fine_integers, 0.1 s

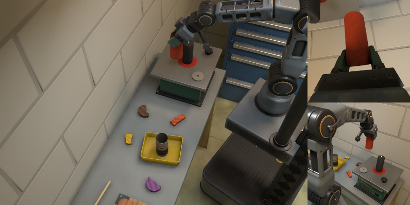R 474 188 390, 59 22 -78, -34 94 1, 51. Camera -132 1011 1287, 41 -45 -79, -77 -64 -4
47384,18794,38968,-4256,24352,1578,5117

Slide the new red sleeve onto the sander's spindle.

48150,13749,40461,-3343,24529,1133,4875
